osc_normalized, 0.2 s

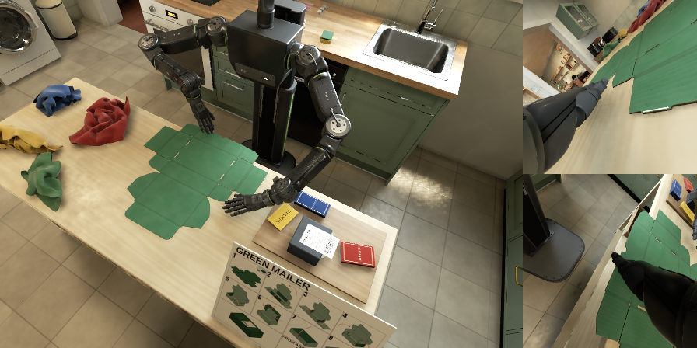R 327 -175 866, -9 -41 -91, 19 89 -42, 24, tips 46 87 62, 22 118 85, 4 129 86, -15 122 81, -34 103 72. L 609 229 806, 16 -25 -96, -54 79 -29, 25, tips 47 -88 62, 23 -121 81, 4 -129 86, -15 -122 82, -34 -104 70. Base. Camera 1068 487 1769, -54 -24 -81, -47 88 5

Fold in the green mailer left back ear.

[0.003, 0.007, -0.016, 0.000, 0.000, 0.000, 0.41, 0.000, 0.000, 0.000, -0.004, -0.010, 0.010, 0.000, 0.000, 0.000, 0.000, 0.000, 0.000, 0.000, 0.000, 0.000, 0.003, -0.005, -0.012, 0.000, 0.000, 0.000, 0.40, 0.000, 0.000, 0.000, 0.000, 0.000, 0.000, 0.000, 0.000, 0.000, 0.000, 0.000, 0.000, 0.000, 0.000, 0.000, 0.000, 0.000, 0.000]
